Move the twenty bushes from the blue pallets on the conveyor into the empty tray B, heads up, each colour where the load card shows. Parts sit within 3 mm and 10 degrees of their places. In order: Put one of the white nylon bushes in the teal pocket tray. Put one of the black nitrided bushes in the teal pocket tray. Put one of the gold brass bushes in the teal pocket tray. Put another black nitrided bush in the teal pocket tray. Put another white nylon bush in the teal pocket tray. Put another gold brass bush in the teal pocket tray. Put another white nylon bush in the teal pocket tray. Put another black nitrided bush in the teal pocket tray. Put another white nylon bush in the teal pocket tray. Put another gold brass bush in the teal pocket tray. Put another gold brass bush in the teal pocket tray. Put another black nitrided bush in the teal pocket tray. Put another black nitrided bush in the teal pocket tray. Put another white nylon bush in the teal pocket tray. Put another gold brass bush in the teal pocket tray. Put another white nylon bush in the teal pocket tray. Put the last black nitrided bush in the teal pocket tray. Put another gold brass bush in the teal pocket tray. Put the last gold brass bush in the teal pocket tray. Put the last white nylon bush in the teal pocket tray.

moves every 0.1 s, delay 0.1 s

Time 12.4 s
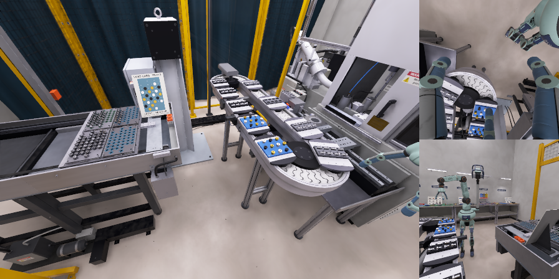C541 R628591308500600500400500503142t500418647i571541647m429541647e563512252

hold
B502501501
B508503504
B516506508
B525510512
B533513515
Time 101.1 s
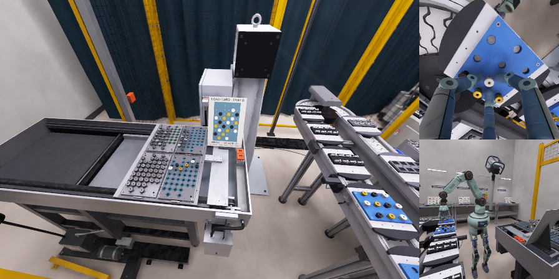C541 R668645259500600500495500600029t500477646i519511646m480511646e603526251

hold
hold
Rt500505500i496498500m504498500
hold
Rt500505500i496497500m504498500
Rt500505500i496497500m504498500
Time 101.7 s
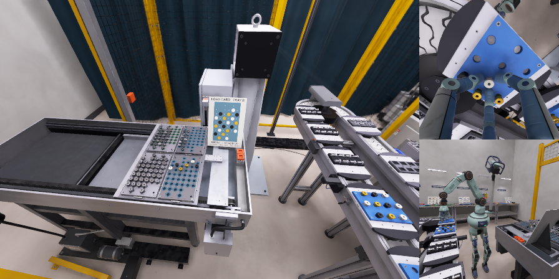C541 R668645259500600500495500600023t500481647i517510646m483510646e603526251

Rt500501500i499499500m502499500
Rt500507496i490495495m510494495
Rt500516491i480488487m520488487
Rt500521488i474485482m525485482
R500499500
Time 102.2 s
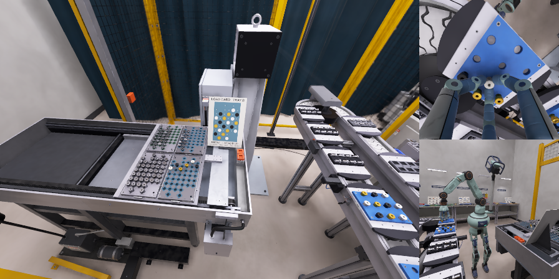C541 R668645259500600500495500600013t500486645i513507645m487507645e603526251

R500496500m525486483
R500492500i476486483
R500487500i477486483m524487483
R499482501t500518490i477486484m523487484
R491481507
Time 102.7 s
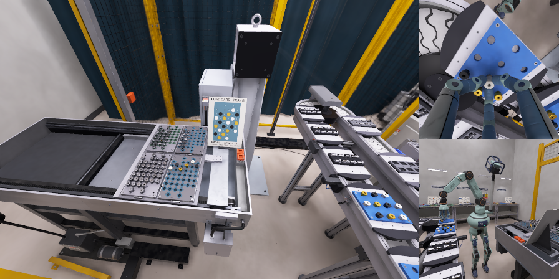C542 R668642259500600500495500600012t500486645i512507645m487507645e601524251

R483482516500498500500
R474485524500497501500
R467489530500496501500
R462493533500496500500i478487485m523488485
R460495534501495500500
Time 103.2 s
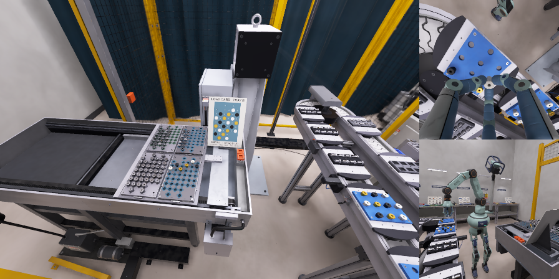C541 R657633268500600499491501600012t500486645i512507645m487507645e589519253

R458497535501494501500
R458498535500494501500
R458498534500494501500
R457498534501493501500
R457500532501493501500
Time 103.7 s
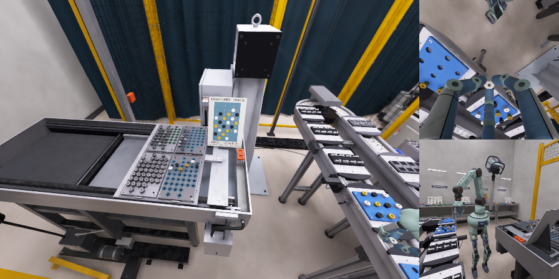C542 R635631287501600499480501598012t500486645i512507645m487507645e575514256

R456501532500493501500
R456500533500492501500
R456501532501492501500
R455502531501492501500
R455502531501492501500
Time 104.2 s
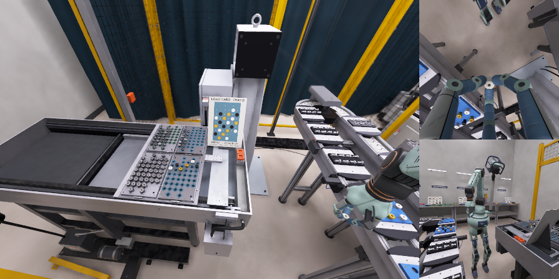C542 R611631305501600499467501594012t500486645i512507645m487507645e565513257

R455502530501491501500
R454503530501491501500
R454503529500491501500
R453503529500491501500
R453504528501491501500
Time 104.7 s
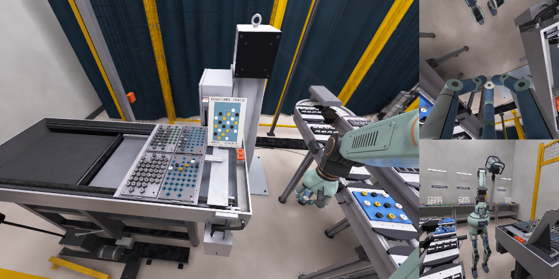C541 R586633321501600499452501588012t500486645i512507645m487507645e560513262

R452504528501491501500
R452504527501492501500
R452504527501492501500
R452504526500491501500
R451505525500491501500
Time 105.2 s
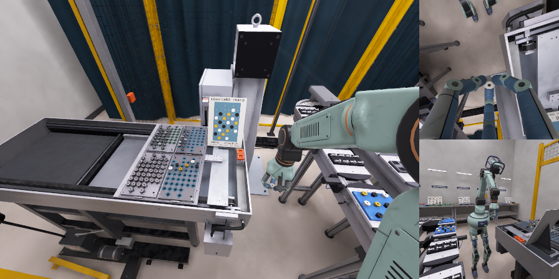C541 R558635337501600500437501578012t500486645i512507645m487507645e553517272

R452505524500492501500
R451505524501492501500
R450505524501492501500
R450505523500492501500
R451506522500493501500
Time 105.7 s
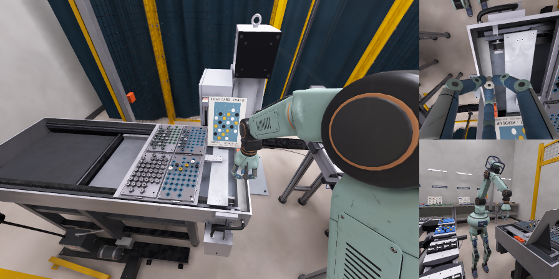C541 R533637349501600500427501568012t500486645i512507645m487507645e545522281

R450506521501493501500
R450506521501493501500
R450506520500494501500
R449506520500494501500
R451507518501495501500
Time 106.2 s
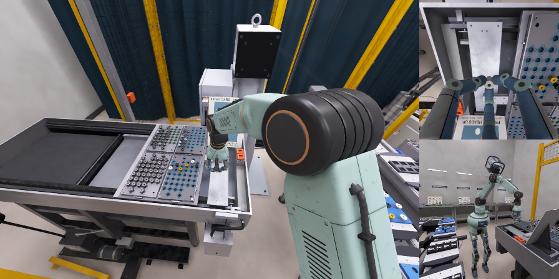C541 R506640361501600499418501558012t500486645i512507645m488507645e533532292

R453508516501496501500
R457508515500496501500
R465509512500497501500
R473510509501498500500
R482510506
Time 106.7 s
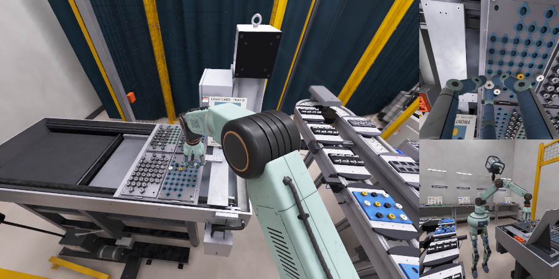C542 R482644370500600499414501551012t500486645i512507645m488507645e520546300

R490510503500499501500
R496506501
hold
R501500500501500500500
hold
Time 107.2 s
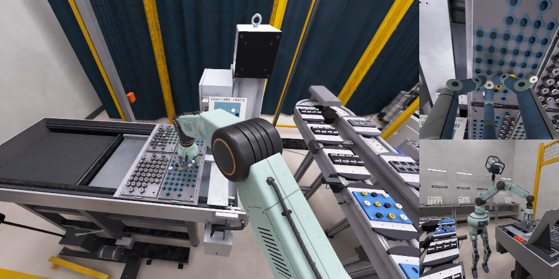C542 R477648371500600499413500550012t500486645i512507645m488507645e516551303

R500500500
R500501500
R500506500
R500512500
R501513500
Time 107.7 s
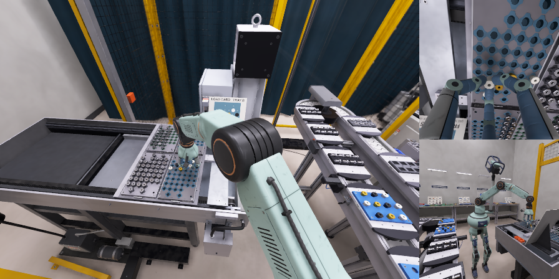C541 R477649371500600500413500550012t500486645i512507645m488507645e516551303

R501512500
R500509500
R500507500
hold
R500502500
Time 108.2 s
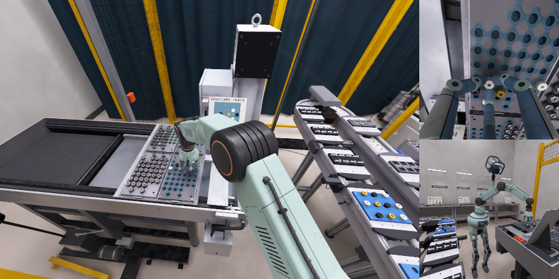C541 R477655371500600500413500550012t500486645i512507645m488507645e516553304

hold
hold
R500502500t500513493i483490489m517490489
R500504500t500504498i494496497m506496497
Rt500499500i501500500m499501500
Rt500497500i502502500m498502500
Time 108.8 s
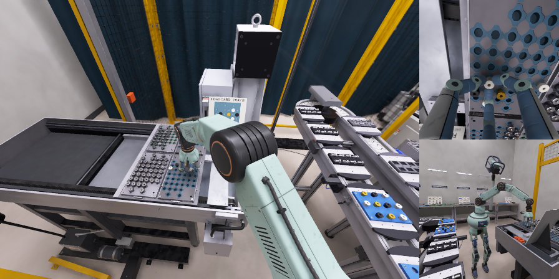C541 R477656371500600500413500550013t500486645i513507645m487507645e515554304

R500497500t500496500i504502500m496503500
R500492500t500494500i505503500m495503500
R501486500t500495501i505503501m496502501
R503483499i503502501m497501501
R513483496500501500500t500498501
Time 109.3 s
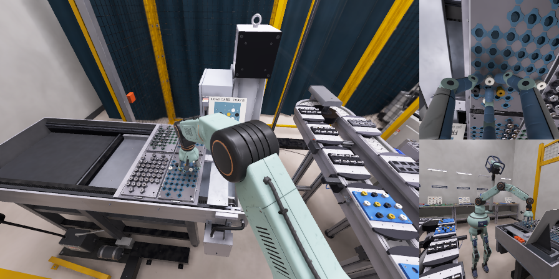C542 R477653371500600500413500550026t500479646i518510646m482511646e516552303

R526486492500502500500
R537488490500503500500
R543490487499504500500
R547492485499505500500
R550492484500506499500
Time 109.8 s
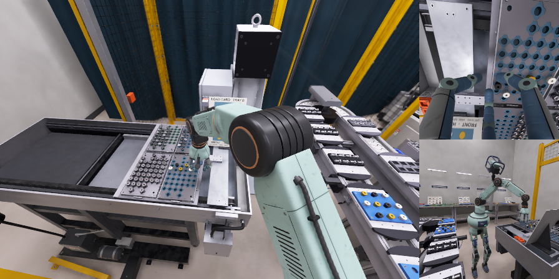C541 R492645367500600500416500554029t500477647i520511647m481511646e525541298

R551493483500506499500
R550494482499506500500
R549494481499507500500
R550494481499507499500
R549494480499508499500
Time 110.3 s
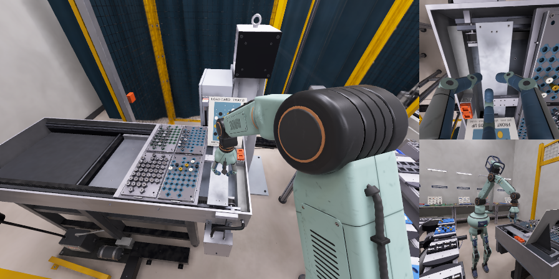C542 R519642357499600500423499563029t500477647i520511647m481511646e539528289

R549494479500508499500
R548495478500508499500
R548495478499508499500
R548495477499509499500
R547495477500509500500
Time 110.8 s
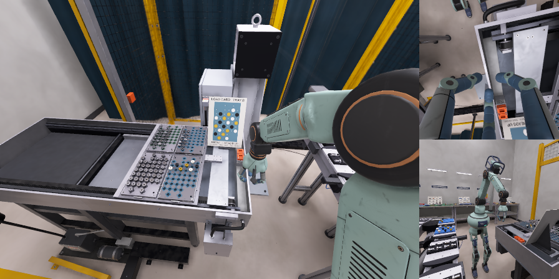C541 R549639344500600500434500575029t500477647i520511647m481511646e552519276

R548495476500509500500
R548495474499509499500
R546495474499509499500
R546495474499510499500
R546495473499510499500
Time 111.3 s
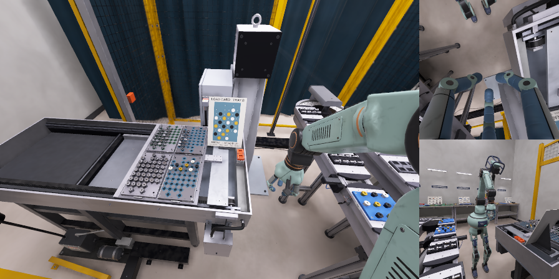C541 R572636331499600500447499585029t500477647i520511647m481511646e558516268

R546496472500510499500
R545496472500509499500
R545496471499509499500
R544496471499509499500
R544497469499510499500
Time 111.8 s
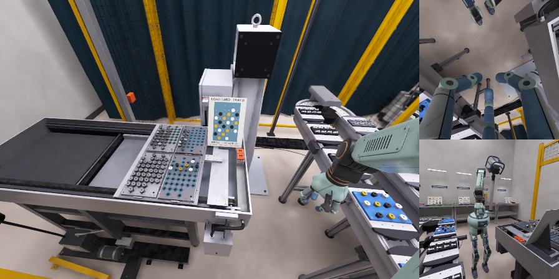C541 R597634315499600500463499593029t500477647i520511647m481511646e563513261

R544497468499510499500
R543497468499509499500
R543498467499509499500
R543499467499508499500
R543499466499508499500
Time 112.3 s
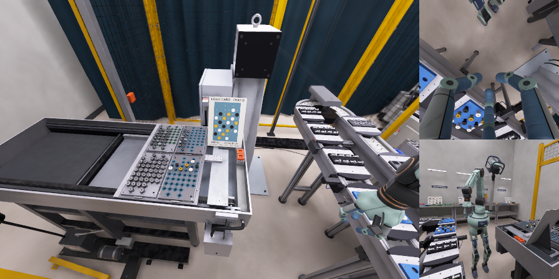C541 R620632297499600500480500598029t500477647i520511647m481511646e569513257

R542499466499508499500
R541499465500508499500
R540501464499508499500
R540501464499507499500
R540502464499506499500
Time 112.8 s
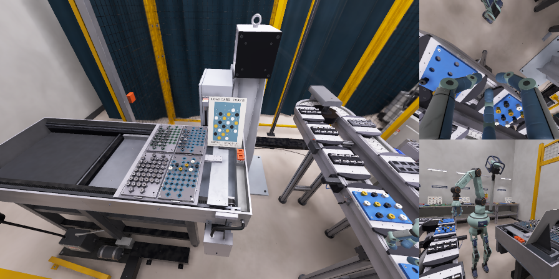C541 R642632278499600501495499600029t500477647i520511647m481511646e579515254

R539503462499506499500
R538504462499506500500
R535506464499505500500
R531507468499504499500
R526508473500503499500
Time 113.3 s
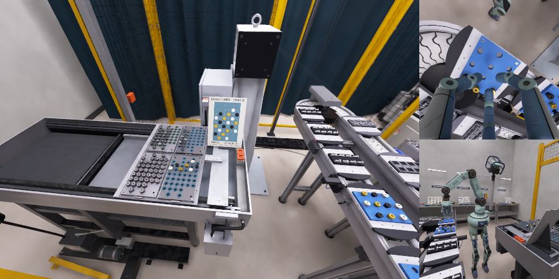C541 R663634257499600500507500600029t500477647i520511647m481511646e594520249

R520509479500502499500
R513510486
R507510492499501499500
R503506497
hold
